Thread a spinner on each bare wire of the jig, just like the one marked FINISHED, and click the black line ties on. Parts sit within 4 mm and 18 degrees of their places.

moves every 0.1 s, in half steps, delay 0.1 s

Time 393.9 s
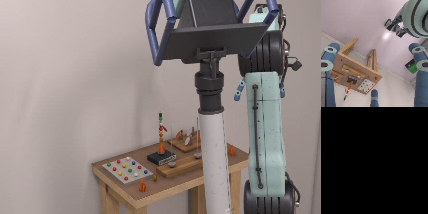C522 R573644613500600499421499438142t500418647i571541647m429541647e553583528

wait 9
R498500500t500501500i499500500m501500500
R484504498t500512500i490494500m510494500
R466508496
R444512495t500510499i491495499m509495499
R430516494t500507499i491495499m509495499
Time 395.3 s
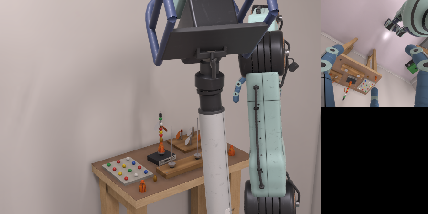C522 R568645612500600499421500438126t500429647i561535647m439535647e553583526

R420520492t500506500i490495500m510495500
R413520492t500506500i490494500m510494500
R412520492t500506500i489494500m511494500
R413518492t500507500i490494500m510494500
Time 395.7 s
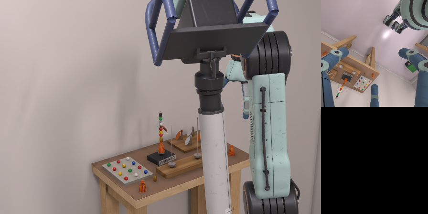C522 R550649611501600499421500438104t500437647i550529647m450529647e555583524

R424518493t500508500i490494500m510494500
R436516493t500508500i490494496m510494496
R454510496t500509500i490494492m510494492
R467506499t500509500i488493487m512493487
